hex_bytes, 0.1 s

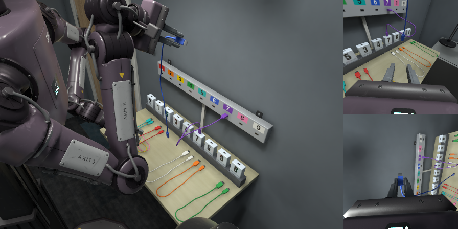R 12 250 617, 70 51 51, -36 86 -37, 15. L -132 675 690, 88 44 -17, -19 0 -98, 32. Base. Camera 796, 0 63 77, 100 0 0

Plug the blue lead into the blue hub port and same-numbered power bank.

800800800800800800FF4800800800800800800B5F800800800
